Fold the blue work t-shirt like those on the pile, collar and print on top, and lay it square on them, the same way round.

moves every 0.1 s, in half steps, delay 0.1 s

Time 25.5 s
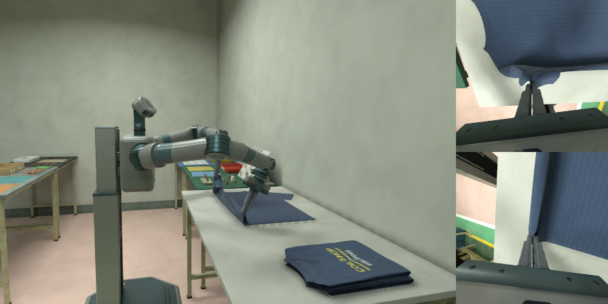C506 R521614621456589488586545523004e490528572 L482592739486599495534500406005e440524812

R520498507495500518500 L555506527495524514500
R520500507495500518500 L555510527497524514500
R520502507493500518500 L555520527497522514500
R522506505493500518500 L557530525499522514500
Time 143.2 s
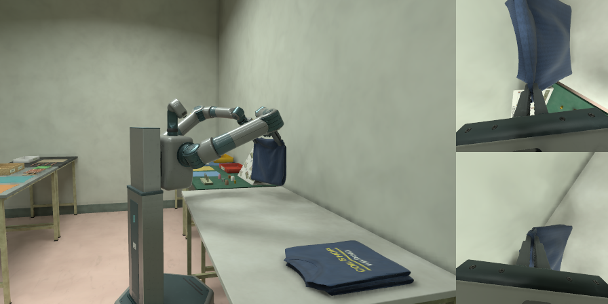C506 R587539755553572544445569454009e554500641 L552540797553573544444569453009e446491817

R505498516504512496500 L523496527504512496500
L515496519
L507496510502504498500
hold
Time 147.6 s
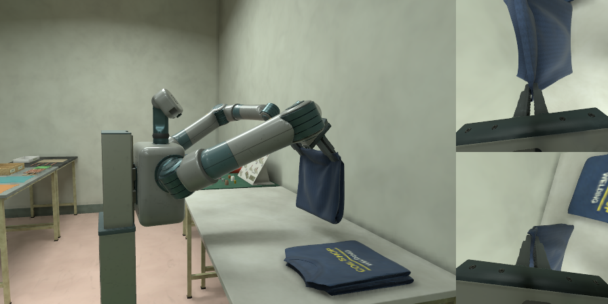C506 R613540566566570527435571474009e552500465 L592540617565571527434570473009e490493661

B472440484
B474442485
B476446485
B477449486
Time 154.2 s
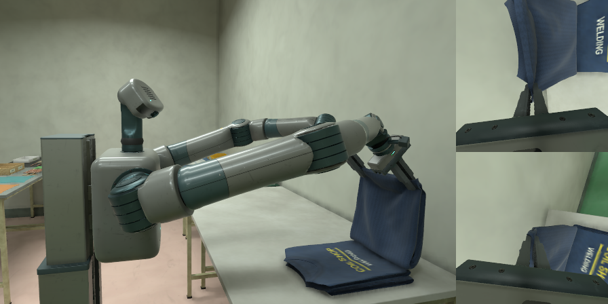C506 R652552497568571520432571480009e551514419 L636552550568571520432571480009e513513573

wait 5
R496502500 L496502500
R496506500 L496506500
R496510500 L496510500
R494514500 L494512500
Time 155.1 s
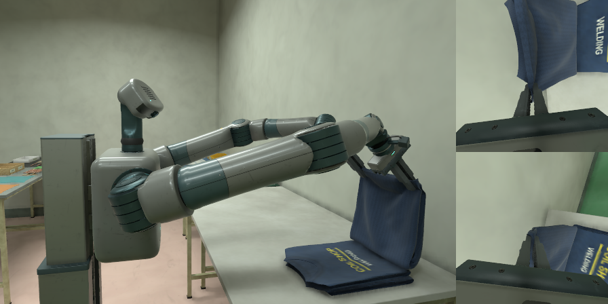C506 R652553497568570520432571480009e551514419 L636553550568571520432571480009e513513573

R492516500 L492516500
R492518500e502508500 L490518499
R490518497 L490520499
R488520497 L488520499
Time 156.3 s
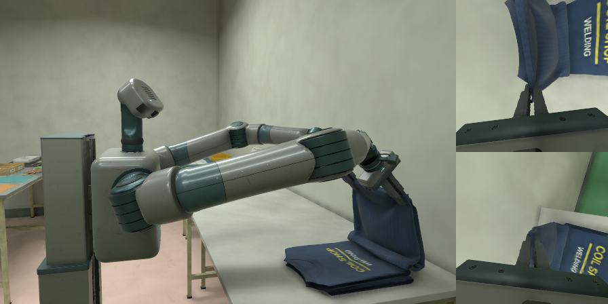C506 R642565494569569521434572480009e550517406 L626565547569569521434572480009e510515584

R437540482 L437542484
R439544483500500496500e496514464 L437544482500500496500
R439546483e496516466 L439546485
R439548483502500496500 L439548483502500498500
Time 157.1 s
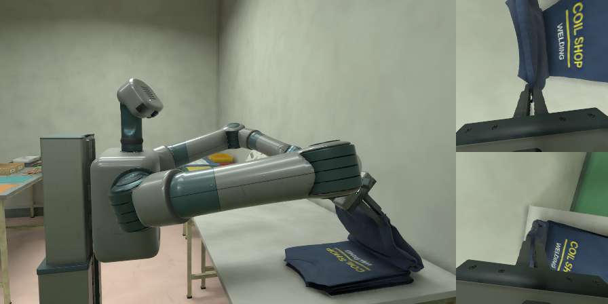C506 R623580488572566522437575481009e549527392 L607580542572566522437575481009e506518592

R443550483e504598468 L441552483
R445548483502500496500e500590472 L443550485500500496500
R447548483500500496500e497588474 L445548485
R447548485500500496500e497584478 L447550485500500498500
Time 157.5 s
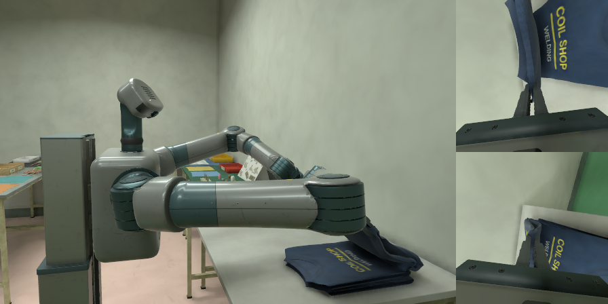C506 R615588486573565522438576481009e550538388 L599588539573564522438577481009e506521594

R449548485500500496500e493584482 L449548485502500498500e506522502
R451548485e491584481 L451548485502500498500
R453546487502500496500e489584485 L453546485
R455544487e487584487 L455546487502500498500
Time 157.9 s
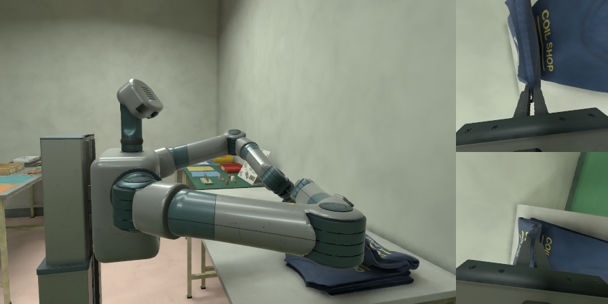C506 R606597483574563523440577481009e548554383 L590597536574563522440578482009e507526594

R459542488502502496500e486580491 L459542490
R462538490e484580491 L461540490500500496500
R464536492500500496500e482580493 L464536490
R468534492500500496500e480578493 L466534492500500496500
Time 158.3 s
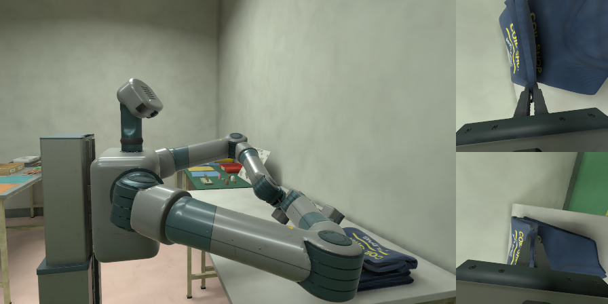C506 R601603481575562523440578482009e546563382 L585603535575562523440578482009e508529594

R470532492500500496500e480570493 L470530492
R472528492e482558495 L472530492502500498500
R474526493500500496500e484546497 L474526493502500496500
R476522495e484544495 L476524495
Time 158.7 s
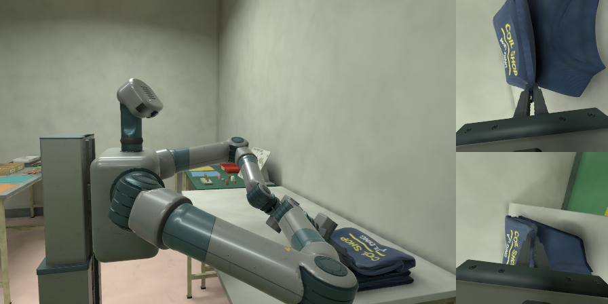C506 R596608480576561523442579482009e543574380 L580608533576561523442579482009e509533593

R478522495502500496500e482544495 L478522495
R480520497e484540497 L480520497500500498500
R484518497e484540499 L484518495
R486514497500502498500e488534501 L486514497500500498500
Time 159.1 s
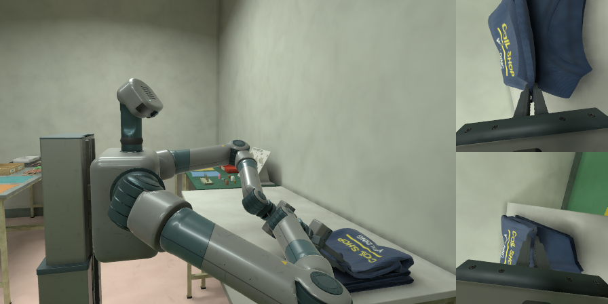C506 R593612479577559524443580483009e541581379 L577612532577560523443580483009e510536592

R490508497e490528501 L490510499
hold
R496500500500500498500
hold
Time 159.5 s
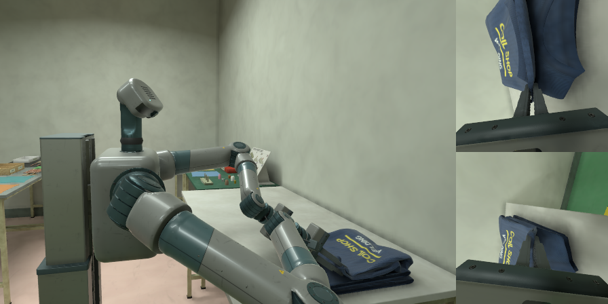C506 R592614479577559523444581483009e539586379 L575615532577559523443581483009e511538592

hold
L498498500
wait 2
L498498498
hold
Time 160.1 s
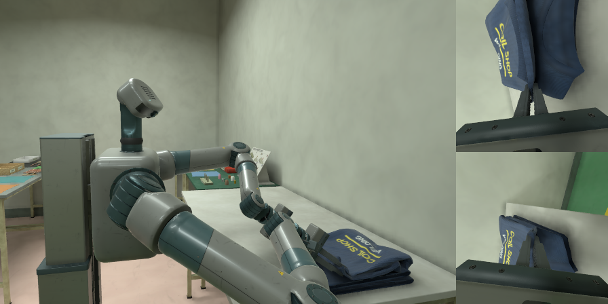C506 R591615479578558523444581483009e539586379 L575615532577559523443581483009e511538592

hold
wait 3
R494498500500500502500 L494498500
R490498499500500504500e496512502 L490498497500500502500
R486498497e494518504 L486498497500500504500
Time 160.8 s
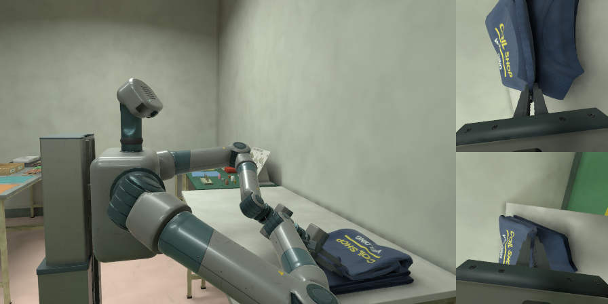C506 R591615479577559523444581483009e539586379 L575615532577559523443581483009e511538592

R482498495498500506500e492522504 L482496495500500506500
R480498495498500506500 L480498495498500506500
R478498493498500508500 L478498495498500508500
R476498493498500508500 L476500495498500508500
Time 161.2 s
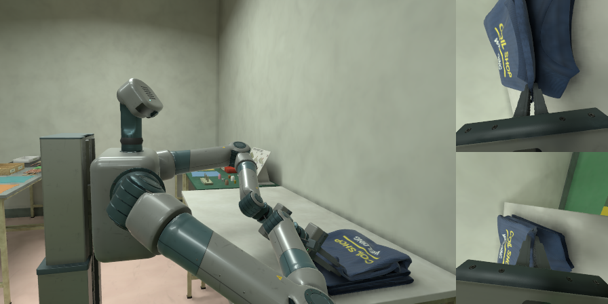C506 R589615478576561523442579482009e538588379 L573615531576561523441579482009e511538591

R476498493498502508500 L476498495498500508500
R474498493498502508500 L474498493498500508500
R474498495498500508500 L474498493498500508500
R476498493497500510500 L474500493498500508500
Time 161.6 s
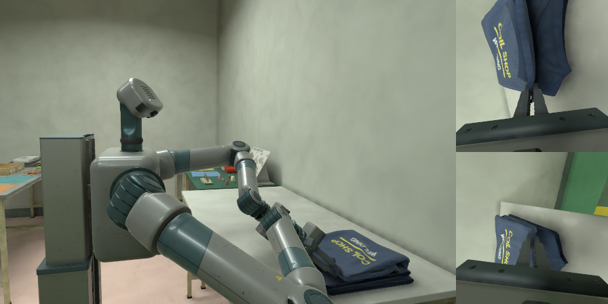C506 R585615477573565522438576481009e538588379 L569615530573565522438576481009e511537592

R476498493497500510500 L476498493498500508500
R478498493498500508500 L478498495498500508500
R478498495498500508500 L480498495498500508500
R480498495 L482500495
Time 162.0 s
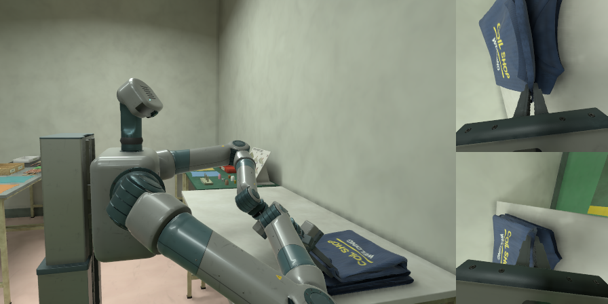C506 R582615475570568521435573480009e538588379 L566615528570568521435573480009e510536592

R482498497498500506500 L484498495500500506500
L488498497
hold
hold
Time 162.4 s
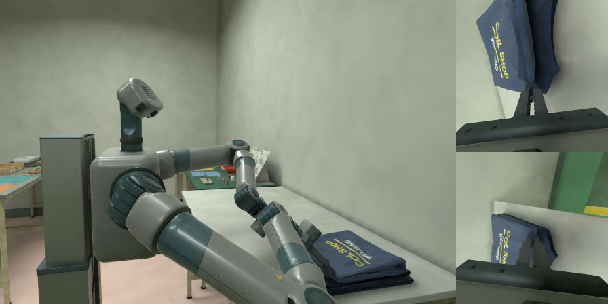C506 R580615475568570521433571479009e538587379 L564615528568570521433571480009e510536592

hold
R498504500 L498502500
R498508500500500500510 L498506500498500500510
R500510500500500500503 L500510502498500500503
R500508502500500500503 L500508502
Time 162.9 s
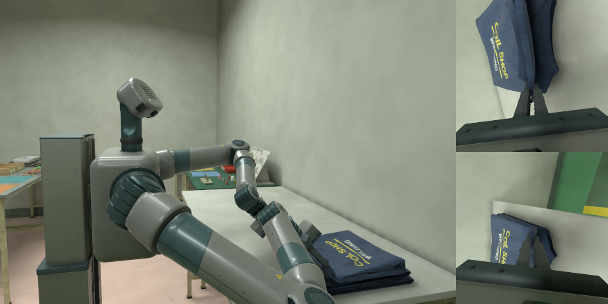C506 R580615475568570521433571479015e538588379 L564615528568571521432571479019e511536592

R502504502 L502504502500500500497
R502502502500500502510 L502502502500500502512
R504502502500500504500 L504500502
R504500502498500504508 L504500502500500504507
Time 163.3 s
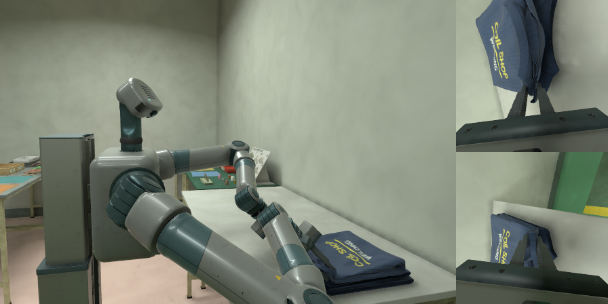C506 R580616475568570521433571479024e538588379 L564616528567571521432570479024e510537592

R506498502498500504500 L506496502
R506498502498500504507 L506498502498500504507
R508494504 L508494504
R506494504498500504500e510488507 L506494504498500504500
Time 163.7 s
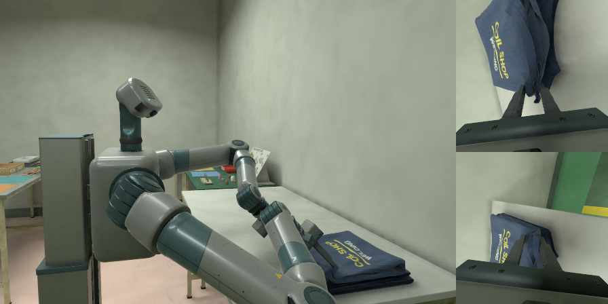C506 R581615475567572520431570479038e538587380 L565615528566572520431569479037e510536593

R502494502498500504500 L502492502498500504500
R496494500498500506500 L494494500498500506500
R488496497498500508500 L486494497498500508500
R482496495498500508500 L482496495498500508500
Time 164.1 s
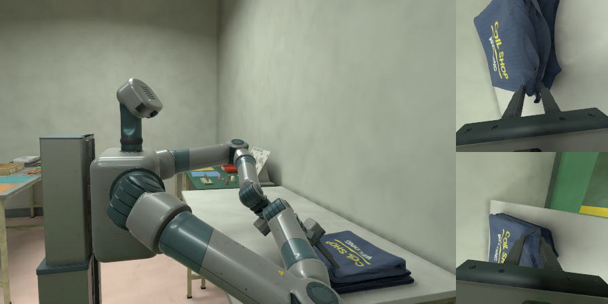C506 R582615475564574519429567478038e540585381 L566615528564574519429567478038e509535594

R478498495497500510500 L480496495497500510500
R476498495497500510500 L478498495497500510500
R476498495497500512500 L476498495495500512500e496488504
R474498493495500514500 L472498492495500514500
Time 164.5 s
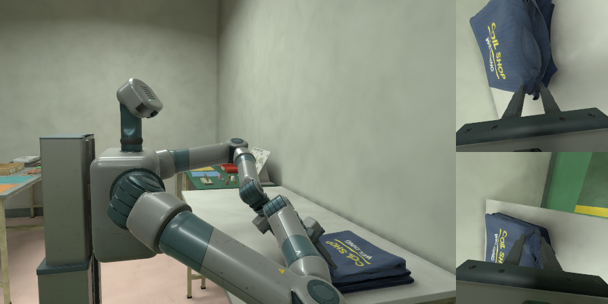C506 R579615474560578518426563477038e540584381 L563614527560578518426563477038e509534594

R472496492495500514500 L470498492495500514500
R470496492495500514500 L468498490495500514500
R466496492495500514500 L464498490495500514500
R461496490495500516500 L462498490495500516500
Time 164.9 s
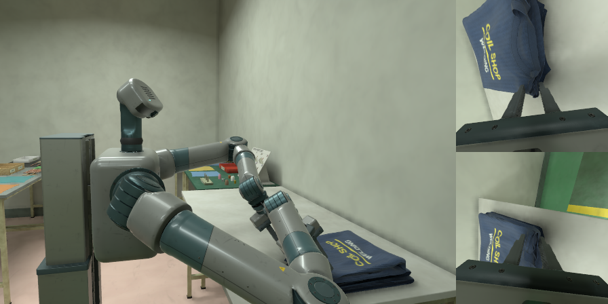C506 R574614473554583516421556476038e541583381 L558614526554583516421556476038e508532595

R455496487495500516500 L457496490495500516500
R451496487495500516500e506486504 L453494487495500516500
R453494487495500516500 L453492487495500516500
R457490488495500516500 L455490487495500516500
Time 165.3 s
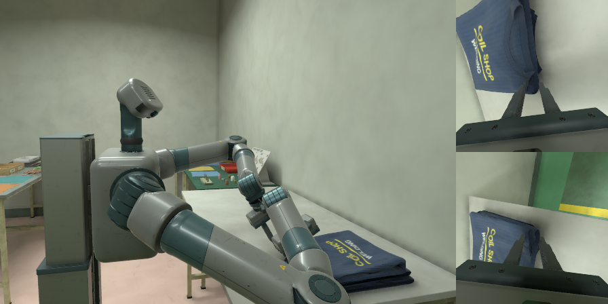C506 R569614471548587515417550475038e541582382 L553614525548587514417550474038e508531595

R466488490495502516500 L466490490495500516500
R476486495495500516500 L476488495495500518500
R486478499495500518500 L488480497495500518500
R494470500493500518497 L494470500495500518497
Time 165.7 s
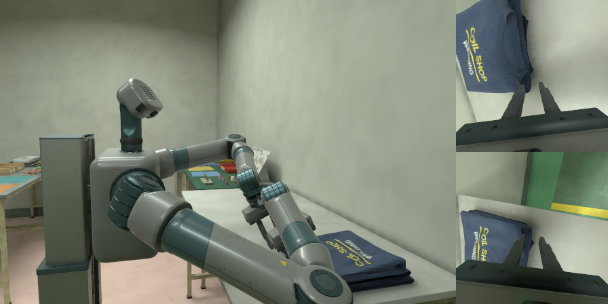C506 R563613470539591512413541474038e543579383 L547612523539591512413541473038e507529596

R496460500493500518500e521454519 L496460500495500518497
R498454500493500518500e522440509 L498454500495500516500
R500454500495500516500e520426503 L498454500495500516500
R502456502497500514500e516424501 L500458502495500514500
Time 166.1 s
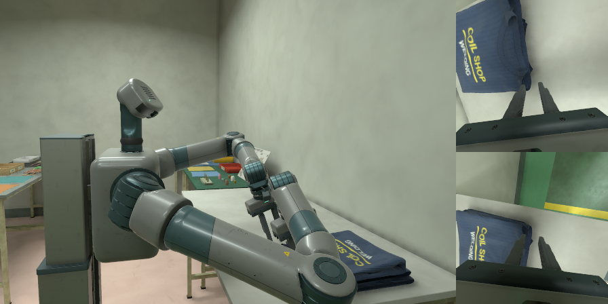C506 R563607470530595509409531472035e546571385 L547607523530595509409531472035e506525597

R508460502497500512500e514424503 L508462504495500512500
R516462505497500512497e512430503 L516464507495500510497
R524466507497500510500e511442511 L524466507497500510500
R530468510497500510500e511448513 L530468510497500510500e500488494
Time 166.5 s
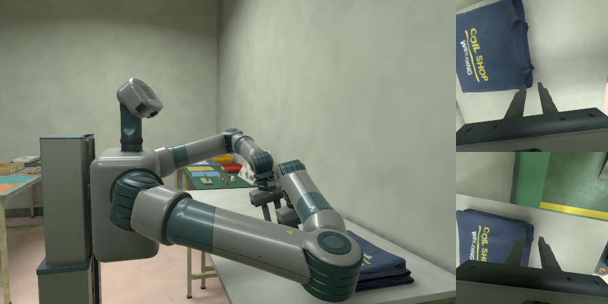C506 R564601470523597507407524472032e548559385 L548601523523597507407524472032e504523598

R531470512498500508500e511458519 L534470510498500508500
R533470512498500508500e509458515 L536470510498500508500
R533474512e507466514 L534474510498500506500
R530476510498500504497 L530476510
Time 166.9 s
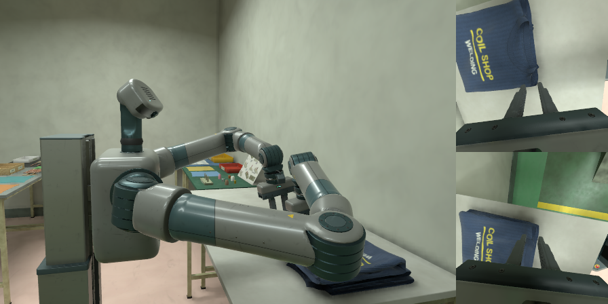C506 R569597471519598506406520471032e550554387 L553597524519598506406520471032e504521597

R520484507 L520484507498500502500
R510490505500500502500
L502496502500500500500
hold
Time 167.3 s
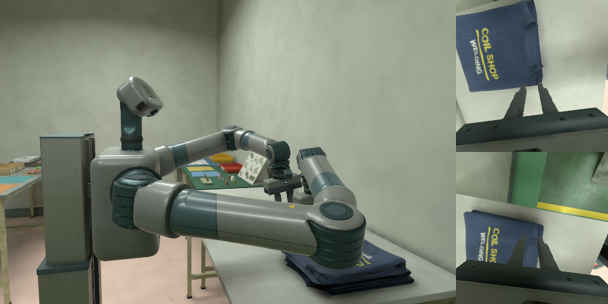C506 R573594473517598505406517471029e550550389 L557594526517598505406517471032e505520596

L498498500
hold
hold
hold
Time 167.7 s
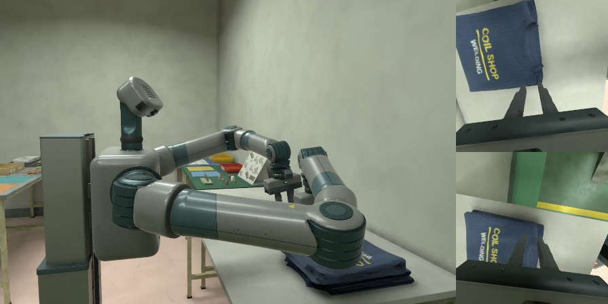C506 R573594473517598505406517471029e550550389 L557594526517598505406518471032e505520596

R500488498500500500509 L498488504500500500507
R502478496500500500521e500478498 L498478506500500500518
R504466494e500468496 L499464510500500502500
R504458492498500500514e498456496 L499458512500500502514
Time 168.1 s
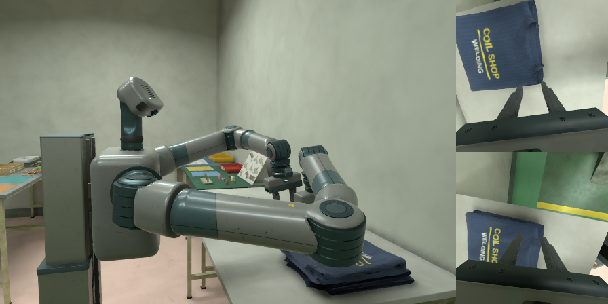C506 R574592472516599505406517471050e550550388 L558592526517598505406518471050e504519596

R505452490e498456496 L499452514
R507448490498500502515e496446494 L499450514500500502515
R509444490e494440494 L499446514
R509442488500500502515e492434496 L501442514498500502515
